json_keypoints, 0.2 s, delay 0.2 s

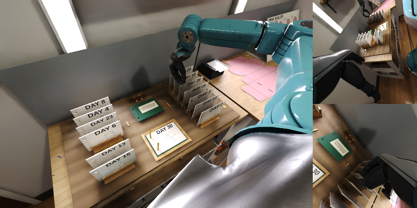R 416 -474 995, -39 -9 -91, 91 -18 -37, 14, tips 15 32 125, 21 61 125, 4 62 125. L 362 330 1055, 0 0 -100, -49 87 0, 96, tips 15 12 123, 21 -106 124, 4 -106 125. Base. Head -42 48. Camera 118 -53 1389, 50 -45 -74, -67 -74 0
{"right": {"points": [463.8, -462.8, 1105.1, 401.0, -470.6, 1001.7, 432.0, -476.8, 989.0], "thumb": [15.2, 32.2, 124.7], "index": [20.8, 61.0, 125.0], "middle": [4.1, 61.5, 125.3]}, "left": {"points": [361.3, 330.4, 1174.9, 332.9, 380.8, 1054.8, 390.1, 279.9, 1055.0], "thumb": [15.2, 12.0, 123.1], "index": [21.2, -105.7, 124.2], "middle": [4.1, -106.2, 125.3]}, "base": [0.0, 0.0, 0.000], "head": [-0.738, 0.831]}

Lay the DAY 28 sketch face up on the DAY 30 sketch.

{"right": {"points": [417.6, -526.8, 1089.9, 392.0, -543.1, 972.6, 425.2, -549.8, 971.2], "thumb": [15.2, 32.3, 124.7], "index": [20.7, 60.2, 125.0], "middle": [4.1, 61.5, 125.4]}, "left": {"points": [361.0, 330.2, 1175.2, 332.6, 380.7, 1055.2, 389.8, 279.8, 1055.2]}}
